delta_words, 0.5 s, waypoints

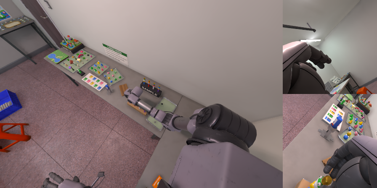R -122 819 428, 1 100 0, -79 1 62, 21, tips 15 29 125, 22 65 125, 5 65 125, -11 40 66, -27 38 59. L -378 599 -125, -77 61 20, 58 79 -19, 96, tips 15 12 123, 26 -105 124, 5 -106 125, -16 -106 122, -40 -102 103. Base. Camera 983, 0 87 50, 100 0 0

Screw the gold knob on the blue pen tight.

R right 1 up 1 away 1 ccw 61 tipleft 1 open 1t500499500i500500500m500501500r500500499l500500500 L right 0 tipaway 0 B500500500
